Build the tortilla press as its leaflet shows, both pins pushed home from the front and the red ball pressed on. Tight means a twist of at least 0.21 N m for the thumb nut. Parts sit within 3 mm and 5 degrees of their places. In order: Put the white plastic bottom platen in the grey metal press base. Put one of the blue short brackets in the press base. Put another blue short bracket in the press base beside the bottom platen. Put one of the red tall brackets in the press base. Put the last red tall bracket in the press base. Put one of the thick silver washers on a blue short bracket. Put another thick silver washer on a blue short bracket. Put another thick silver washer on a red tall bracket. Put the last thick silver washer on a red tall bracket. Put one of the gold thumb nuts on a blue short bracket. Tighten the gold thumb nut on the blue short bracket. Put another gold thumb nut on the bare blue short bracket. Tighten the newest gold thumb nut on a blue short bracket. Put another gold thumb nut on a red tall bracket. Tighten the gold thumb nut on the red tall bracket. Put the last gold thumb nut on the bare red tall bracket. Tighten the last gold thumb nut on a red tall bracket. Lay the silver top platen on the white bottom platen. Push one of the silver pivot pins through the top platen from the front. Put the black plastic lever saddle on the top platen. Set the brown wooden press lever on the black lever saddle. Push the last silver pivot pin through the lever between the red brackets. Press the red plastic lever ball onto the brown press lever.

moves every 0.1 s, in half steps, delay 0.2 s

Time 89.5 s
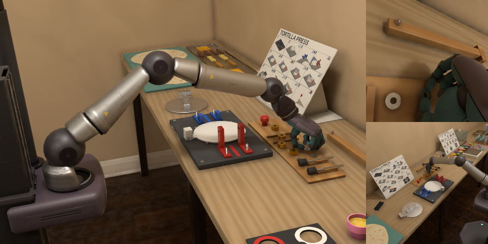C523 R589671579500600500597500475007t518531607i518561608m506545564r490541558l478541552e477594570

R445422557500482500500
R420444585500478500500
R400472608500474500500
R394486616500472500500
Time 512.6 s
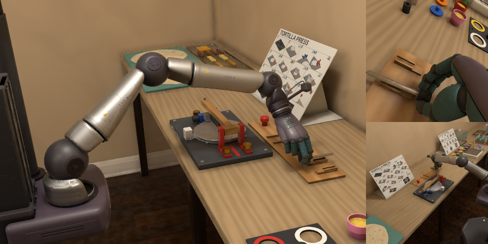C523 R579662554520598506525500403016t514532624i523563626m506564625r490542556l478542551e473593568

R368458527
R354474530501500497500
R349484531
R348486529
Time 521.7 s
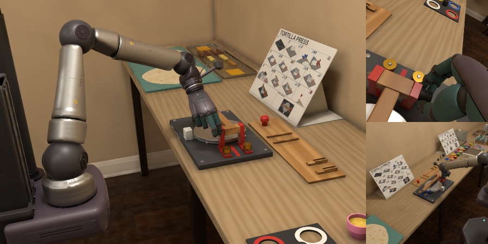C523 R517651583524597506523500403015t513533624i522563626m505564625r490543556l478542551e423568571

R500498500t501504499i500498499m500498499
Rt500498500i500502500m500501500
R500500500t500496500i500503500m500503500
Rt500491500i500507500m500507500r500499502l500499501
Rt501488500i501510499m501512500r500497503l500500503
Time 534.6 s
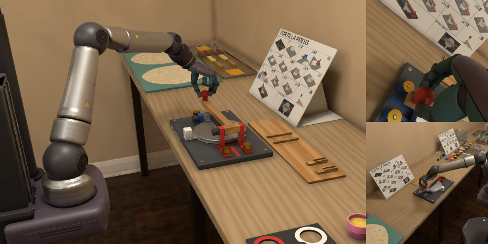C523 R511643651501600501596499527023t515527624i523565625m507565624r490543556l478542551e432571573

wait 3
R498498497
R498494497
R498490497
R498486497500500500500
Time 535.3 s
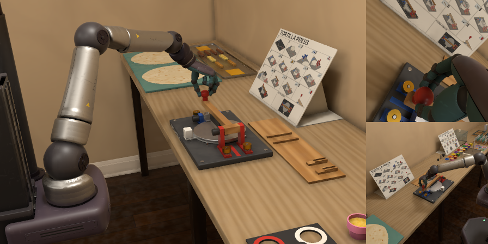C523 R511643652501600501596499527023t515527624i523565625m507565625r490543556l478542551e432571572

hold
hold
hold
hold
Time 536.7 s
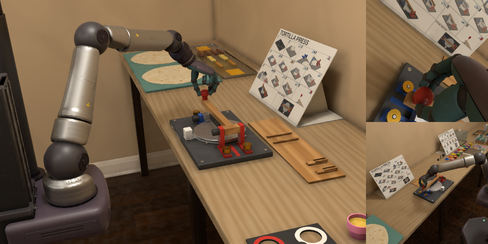C523 R511642652501600500596499527024t514527624i524565626m506566625r490543556l478542551e432570572

Rt502513497i499494498m500494498
hold
Rt501507499i499497499m500497499
Rt500501500i500500501m500499500
Rt500498500i500502500m500502500
Rt500496500i500504500m500504500
Rt500490499i500512499m500511499r500499502l500499501
Rt500490500i500512500m500511500r500497503l501498505
Rt500494500i500508500r500498506l501499504
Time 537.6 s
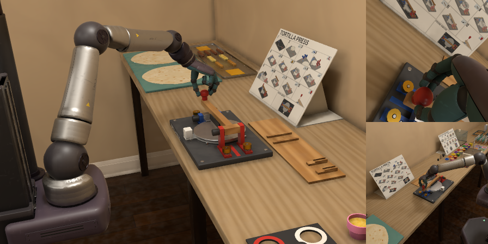C523 R511642651501600500596499527029t515523625i524568626m506568625r490543556l478542551e432570572

Ri500502500r500499504l501498504
Rr500500503l501499504
Rr500500502l501499504
Rr500500502l500501503
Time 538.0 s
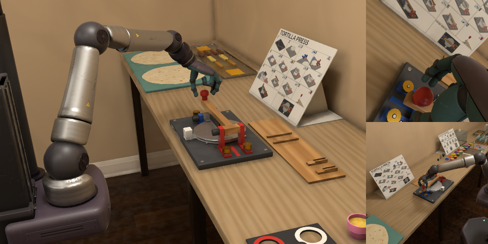C523 R511642651501600500596499527049t515515624i524579625m506578625r490540561l478540555e432570572

Rr500500502l500500502
Rr500500502l500500501
Rr500500502
Rr500500502
hold
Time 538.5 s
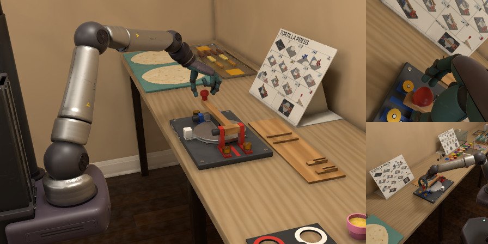C523 R511642651501600500596499527049t515515624i524578625m506579625r490540565l479539560e432570572

R499486498
R499466498
R496444484
R486432460
R477428428
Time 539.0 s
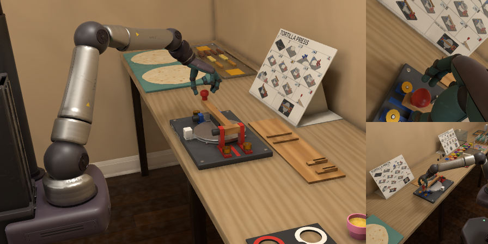C523 R511639652501600500596499527049t515515624i524578625m506579625r490540566l479539560e432570572

R469428401
R463432383
R459434376
R458436374498498501500
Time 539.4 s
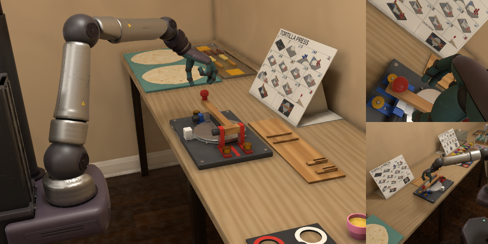C523 R507627639501600501596499527049t515515624i524578625m506579625r490540566l479539560e428563561

R460434373
R462436377
R464440385
R468448399
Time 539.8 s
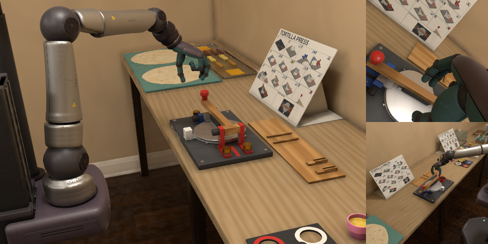C523 R500616618501600500596499528049t515515624i524578625m506579625r490540566l479539560e421554541

R472456415
R477464432
R484472447
R489482465
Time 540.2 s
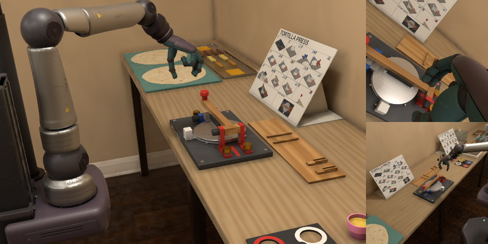C523 R495608601501600500596499528049t515515624i524578625m506579625r490540566l479539560e415552522

R494490481
hold
hold
hold
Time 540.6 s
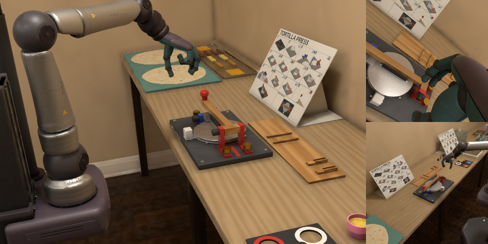C523 R493605596500600500596500528049t515515624i524578625m506579625r490540566l479539560e413552514

hold
R501500497
hold
hold
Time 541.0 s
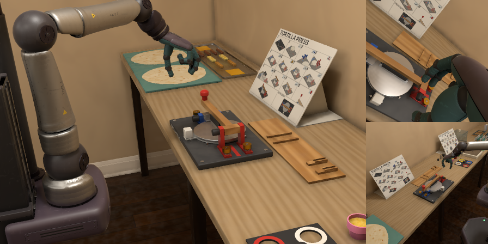C523 R493605596500600500596500528049t515515624i524578625m506579625r490540566l479539560e413552514

R501500497
hold
hold
hold
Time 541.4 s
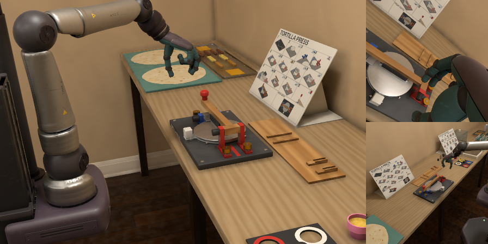C523 R493605596500600500596500528049t515515624i524578625m506579625r490540566l479539560e413552515

done
